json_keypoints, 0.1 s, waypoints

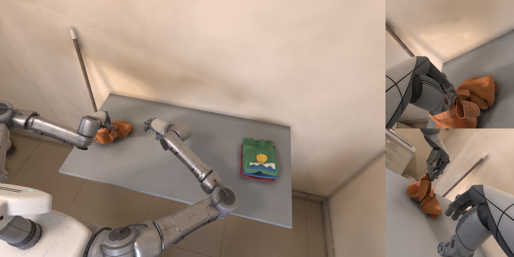R 662 -104 124, 17 39 -91, 36 83 42, 53, tips 13 16 134, 25 85 135, 7 86 135, -11 86 131. L 645 131 134, 15 6 -99, -92 -35 -16, 0, tips 20 -54 130, 23 -61 136, 6 -59 135, -11 -53 132. Base. Camera -5 -466 1104, 60 13 -79, 23 -97 1
{"right": {"points": [641.0, -150.6, 232.3, 648.3, -134.6, 108.0, 675.0, -73.7, 139.1], "thumb": [12.9, 16.0, 133.8], "index": [25.1, 85.4, 135.4], "middle": [6.7, 85.9, 135.3], "ring": [-11.3, 86.2, 131.5]}, "left": {"points": [626.3, 123.8, 252.6, 635.6, 127.3, 132.6, 654.0, 134.3, 135.9], "thumb": [19.5, -54.3, 129.8], "index": [22.8, -61.0, 136.0], "middle": [5.9, -59.0, 135.2], "ring": [-11.4, -53.3, 131.6]}, "base": [0.0, 0.0, 0.000]}

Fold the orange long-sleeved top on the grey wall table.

{"right": {"points": [641.4, -149.0, 232.1, 648.1, -134.8, 107.6, 675.0, -73.4, 137.8], "thumb": [12.4, 15.9, 133.7], "index": [25.1, 85.2, 135.4], "middle": [6.6, 86.0, 135.3], "ring": [-11.3, 86.4, 131.5]}, "left": {"points": [626.1, 124.7, 258.6, 635.6, 128.1, 138.6, 654.1, 135.1, 141.9], "thumb": [21.6, -75.5, 117.5], "index": [21.1, -38.7, 125.8], "middle": [5.8, -47.9, 129.7], "ring": [-11.5, -54.6, 131.6]}, "base": [-0.2, 0.3, 0.001]}
